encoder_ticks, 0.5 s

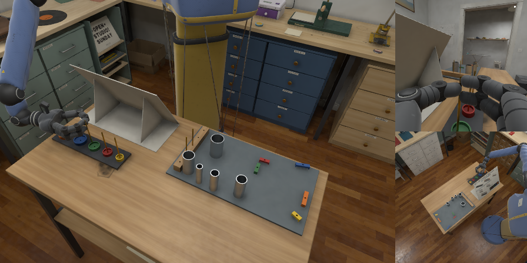R joints -31 70 -1 77 -38 80 105, 464 -647 135, 41 91 0, 91 -41 0, 0, tips 0 -11 159, 15 8 160, -15 8 160. Torso joints 923. Base. Camera 1317 -474 853, -68 22 -70, 28 96 3
1699,2846,2033,2921,1618,2959,3248,0,0,-11,159,15,8,160,-15,8,160,923,0,0,2048

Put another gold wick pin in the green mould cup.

1751,2841,1980,2903,1626,2967,3253,0,0,2,149,15,-3,154,-15,-3,153,923,0,0,2048
